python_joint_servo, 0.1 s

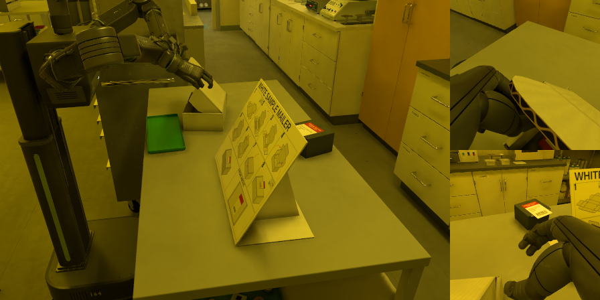R joints 129 53 -124 134 51 -64 143, 506 -148 207, 38 49 -78, 80 -60 1, 44, tips 13 11 104, 20 68 105, 5 68 106, -9 34 55, -18 33 50. L joints 120 37 -127 126 54 -70 169, 521 125 123, 41 -44 -80, -55 -82 17, 0, tips 13 -31 105, 20 -44 106, 5 -42 104, -9 -36 47, -18 -35 43. Torso joints 694. Base. Camera 404 -1365 621, 12 86 -49, 99 -15 -2
right.servo_j([2.258, 0.931, -2.171, 2.338, 0.891, -1.117, 2.494])
right.gripper.move(0.044)
right.move_thumb(0.013, 0.011, 0.104)
right.move_index(0.020, 0.068, 0.105)
right.move_middle(0.005, 0.068, 0.106)
right.move_ring(-0.009, 0.034, 0.055)
right.move_little(-0.018, 0.033, 0.050)
left.servo_j([2.086, 0.651, -2.224, 2.196, 0.936, -1.225, 2.946])
left.gripper.move(0.000)
left.move_thumb(0.013, -0.031, 0.105)
left.move_index(0.020, -0.044, 0.106)
left.move_middle(0.005, -0.042, 0.104)
left.move_ring(-0.009, -0.036, 0.047)
left.move_little(-0.018, -0.035, 0.043)
torso.move(0.694)
base.move(0.000, 0.000, 0.000)

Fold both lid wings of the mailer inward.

right.servo_j([2.302, 0.951, -2.174, 2.300, 0.938, -1.003, 2.239])
right.move_index(0.020, 0.069, 0.105)
left.servo_j([2.085, 0.652, -2.224, 2.196, 0.936, -1.223, 2.944])
left.move_thumb(0.015, -0.044, 0.101)
left.move_index(0.017, -0.033, 0.102)
left.move_middle(0.004, -0.039, 0.102)
